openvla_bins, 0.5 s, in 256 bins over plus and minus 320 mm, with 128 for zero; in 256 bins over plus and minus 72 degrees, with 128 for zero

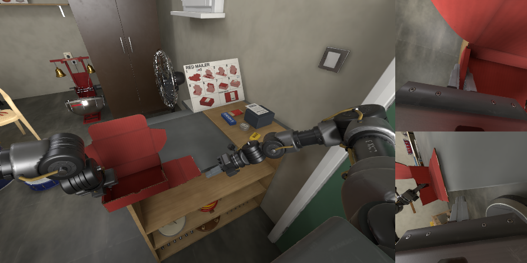R 48 183 682, -83 49 26, 52 50 69, 0. L -338 201 595, -19 42 88, 91 -26 32, 9. Base. Camera 1418, 0 -79 -62

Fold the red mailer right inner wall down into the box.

128 128 128 128 128 128 0 128 128 128 128 128 128 10 128 128 128
